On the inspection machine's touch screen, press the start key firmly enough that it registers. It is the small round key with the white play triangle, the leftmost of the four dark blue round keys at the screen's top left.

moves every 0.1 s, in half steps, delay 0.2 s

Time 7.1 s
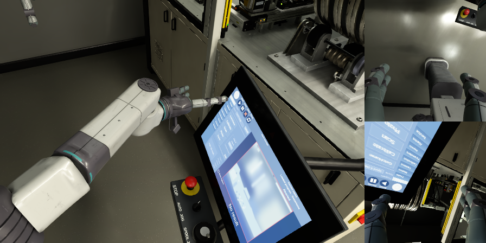C546 R520631404572524565431535563126t500425646i512574647m488574647e440591283 L415569406500600500543500410126t500575645i512426647m488426647e327545412

R508502499
R520508501
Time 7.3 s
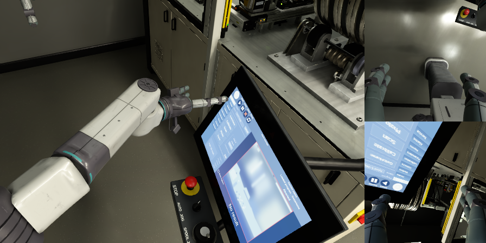C546 R520631404572523565431535563126t500425646i512574647m488574647e440591283 L415569406500600500543500410126t500575645i512426647m488426647e327545412

R526510502
R526508502
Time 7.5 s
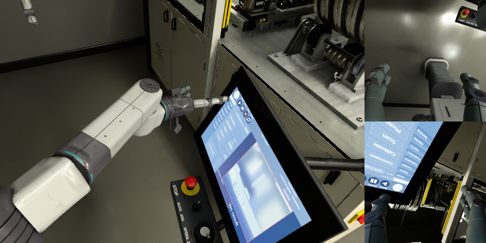C546 R522632405572524565431536563126t500425646i512574647m488574647e439593284 L415569406500600500543500410126t500575645i512426647m488426647e327545412

R522508502
R518506499
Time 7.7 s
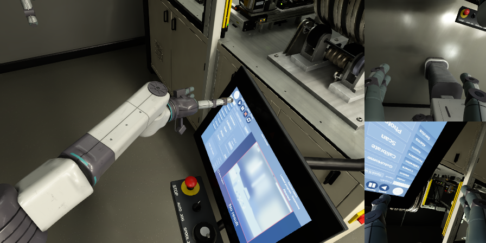C546 R526633406572524565431535563126t500425646i512574647m488574647e439596287 L415569406500600500543500410126t500575645i512426647m488426647e327545412

R512504499
R508500497
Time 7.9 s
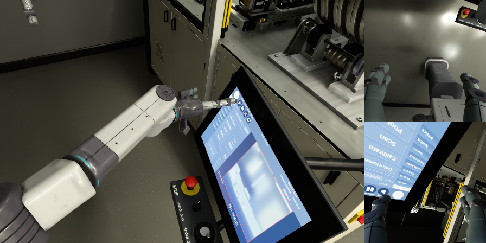C546 R528634406572524565431536563126t500425646i512574647m488574647e438597288 L415569406500600500543500410126t500575645i512426647m488426647e327545412

R506502496
R506502496
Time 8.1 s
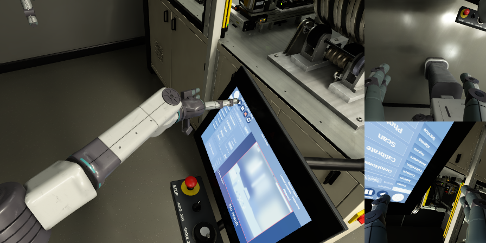C546 R529635407572524565431535563126t500425645i512574647m488574647e437601290 L415569406500600500543500410126t500575645i512426647m488426647e327545412

hold
hold
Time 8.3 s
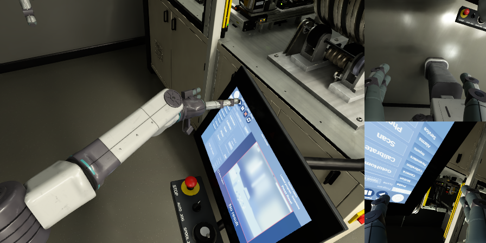C546 R530635407573523565432536564126t500424645i512574647m488574647e437602291 L414569405500600500543500410126t500575645i512426647m488426647e327545412

hold
Rt500502501
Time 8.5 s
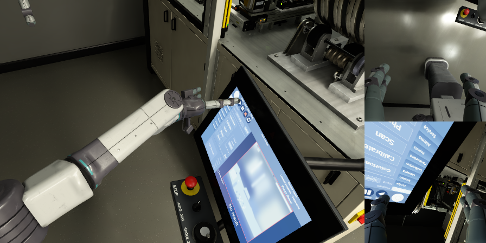C546 R530635408574523564433536565126t500423645i512574647m488574647e435603293 L414569406500600500543500410126t500575645i512426647m488426647e327545412

R501502486t500503501
R489498483e516476475
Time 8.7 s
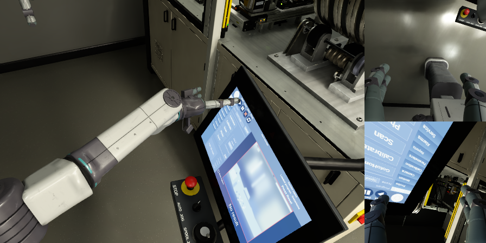C546 R530635408574522563433536565126t500423645i512574647m488574647e435603294 L414569406500600500543500410126t500575645i512426647m488426647e327545412

R471492480e519452463
R444480474e524436448
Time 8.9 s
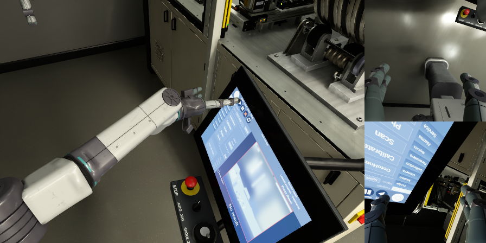C546 R530634407574522563433536565126t500425645i512574647m488574647e436601293 L415569406500600500543500410126t500575645i512426647m488426647e327545412

R420464470t500499500e527440434
R406456469t500499500e523450433
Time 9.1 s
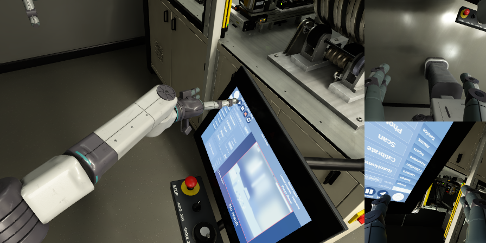C546 R527634406573523564432536564126t500426646i512574647m488574647e437598290 L416569406500600500543500410126t500575645i512426647m488426647e327545412

R406456471e511456451
R415460476e503458462
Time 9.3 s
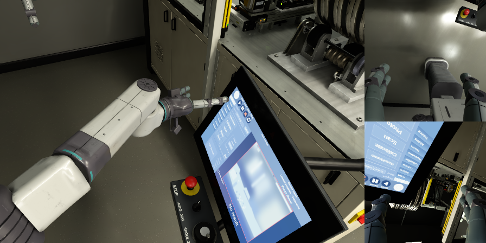C546 R518630403572523565431536564126t500425646i512574647m488574647e440590282 L415569406500600500543500410126t500575645i512426647m488426647e327545412

R431466481e498466474 L502498498e510500499
R453480485e497478490
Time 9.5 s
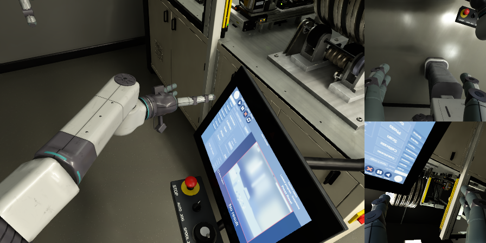C546 R508625400572523565431535563126t500425645i512574647m488574647e441585276 L414569406500600500543500410126t500575645i512426647m488426647e327545412

R471490490e500494494
R488488495e500498498
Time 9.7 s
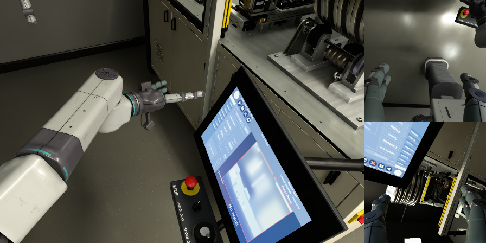C546 R501622399572523565431535563126t500425646i512574647m488574647e441580272 L414569406500600500543500410126t500575645i512426647m488426647e326544412

R494494496e500502502
R496496496e500504504
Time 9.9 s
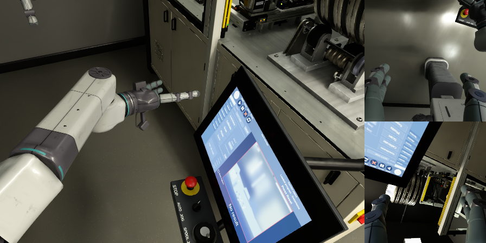C546 R499621398572523565431535563126t500425646i512574647m488574647e441579271 L415569406500600500543500410126t500575645i512426647m488426647e327546412

Re500504506
hold
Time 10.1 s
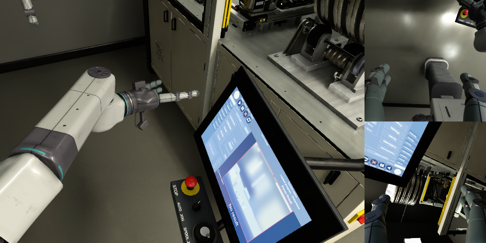C546 R499621398572523565431535563126t500425646i512574647m488574647e441578270 L415569406500600500543500410126t500575645i512426647m488426647e327545412

hold
hold
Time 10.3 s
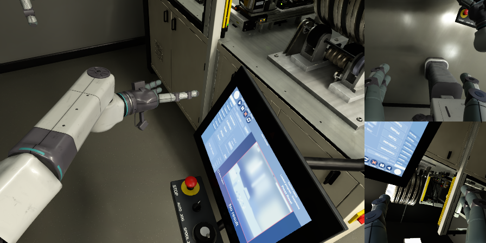C546 R498621398572523565431536563126t500425646i512574647m488574647e441578271 L415569406500600500543500410126t500575645i512426647m488426647e327545412

hold
R498496496
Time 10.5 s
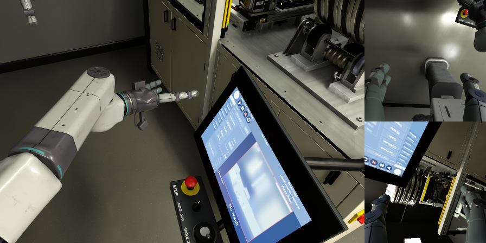C546 R498621398572524565431536563126t500425646i512574647m488574647e441578271 L415569406500600500543500410126t500575645i512426647m488426647e327545412

hold
hold
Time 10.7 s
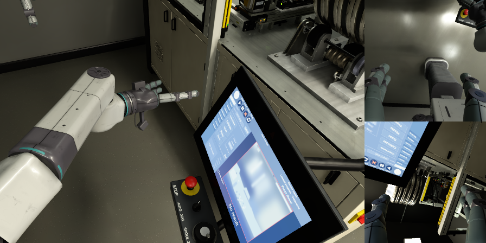C546 R499621398572524565431536563126t500425646i512574647m488574647e441578271 L415569406500600500543500410126t500575645i512426647m488426647e327545412

hold
hold
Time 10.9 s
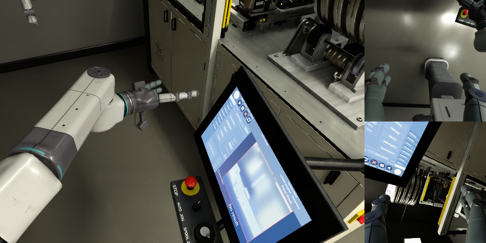C546 R498621398572524565431536563126t500425646i512574647m488574647e441578271 L415569406500600500543500410126t500575645i512426647m488426647e327545412

hold
hold
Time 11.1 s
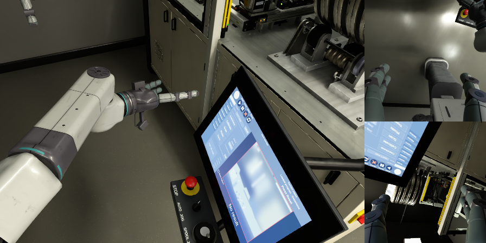C546 R498621398572524565431536563126t500425646i512574647m488574647e441578271 L415569406500600500543500410126t500575645i512426647m488426647e327545412

hold
hold
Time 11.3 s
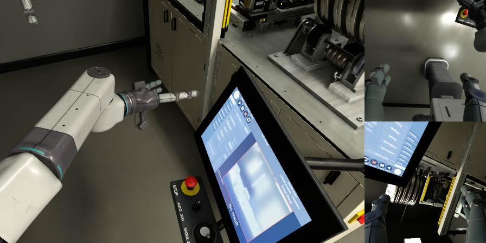C546 R498621398572524565431536563126t500425646i512574647m488574647e441578271 L415569406500600500543500410126t500575645i512426647m488426647e327545412

hold
hold
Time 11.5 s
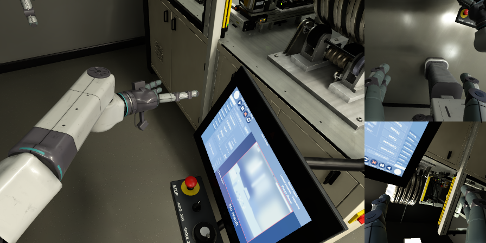C546 R498621398572524565431536563126t500425646i512574647m488574647e441578271 L415569406500600500543500410126t500575645i512426647m488426647e327545412

done
